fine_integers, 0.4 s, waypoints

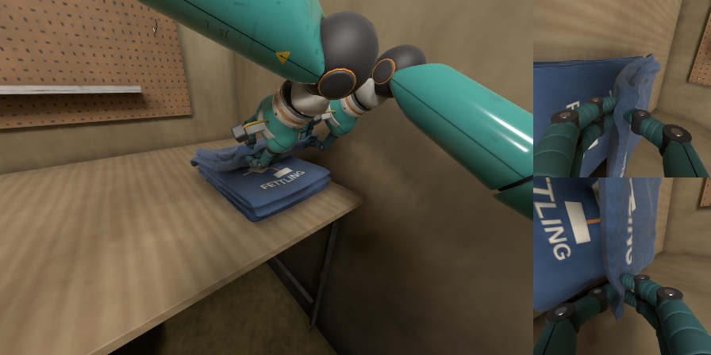R 672 -174 145, 73 30 -61, 51 34 79, 2, tips 0 -13 145, 12 5 148, -12 6 147. L 565 -16 146, 69 36 -62, 52 36 78, 1, tips 0 8 145, 12 -11 146, -12 -9 146. Base. Head -6 27. Camera 199 -9 269, 89 -9 -46, -10 -99 0
67167,-17412,14484,12210,20932,9478,156,0,-1344,14492,1151,459,14751,-1152,585,14733,56516,-1627,14622,11970,21572,9915,70,0,780,14497,1152,-1060,14575,-1151,-940,14613,0,0,0,-1040,4726

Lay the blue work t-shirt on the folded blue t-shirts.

65631,-18370,12126,12217,21094,9420,0,0,1970,12503,1152,-2443,12978,-1152,-2135,13117,54916,-2577,12185,11959,21765,9808,0,0,-2415,12302,1152,1392,13306,-1151,1659,13205,13,0,0,-1018,4728
